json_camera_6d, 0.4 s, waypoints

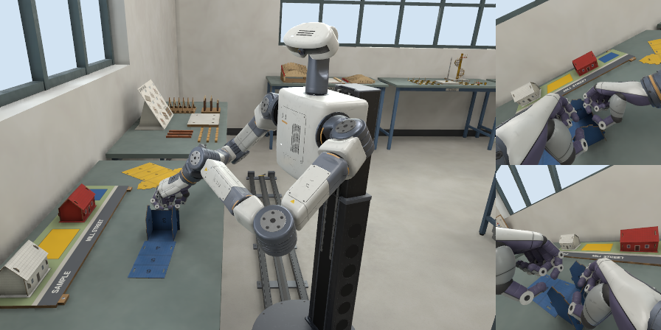R -271 156 1252, 8 85 -53, -97 -7 -25, 3, tips 19 34 105, 18 61 108, 6 43 74, -10 40 66, -21 39 60. L -241 129 1212, -6 81 58, 100 6 3, 5, tips 18 -33 106, 18 -61 108, 6 -44 74, -10 -40 66, -21 -39 60. Base. Camera 673, 2 -93 -36
{"right": {"position": [-0.271, 0.156, 1.252], "rotation": [0.250, -0.529, -0.811, -0.965, -0.071, -0.251], "gripper": 0.003, "thumb": [0.019, 0.034, 0.105], "index": [0.018, 0.061, 0.108], "middle": [0.006, 0.043, 0.074], "ring": [-0.010, 0.040, 0.066], "little": [-0.021, 0.039, 0.060]}, "left": {"position": [-0.241, 0.129, 1.212], "rotation": [0.011, -0.585, 0.811, 0.998, 0.058, 0.027], "gripper": 0.005, "thumb": [0.018, -0.033, 0.106], "index": [0.018, -0.061, 0.108], "middle": [0.006, -0.044, 0.074], "ring": [-0.010, -0.040, 0.066], "little": [-0.021, -0.039, 0.060]}, "base": [0.000, 0.000, 0.000]}

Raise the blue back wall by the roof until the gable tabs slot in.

{"right": {"position": [-0.272, 0.169, 1.256], "rotation": [0.246, -0.519, -0.818, -0.966, -0.064, -0.250], "gripper": 0.009, "thumb": [0.007, 0.027, 0.108], "index": [0.018, 0.060, 0.108], "middle": [0.006, 0.043, 0.074], "ring": [-0.010, 0.040, 0.067], "little": [-0.020, 0.039, 0.059]}, "left": {"position": [-0.244, 0.152, 1.220], "rotation": [0.010, -0.585, 0.811, 0.998, 0.055, 0.027], "gripper": 0.005, "thumb": [0.018, -0.033, 0.106], "index": [0.018, -0.061, 0.108], "middle": [0.006, -0.043, 0.075], "ring": [-0.010, -0.040, 0.066], "little": [-0.021, -0.039, 0.060]}, "base": [0.000, 0.000, 0.000]}
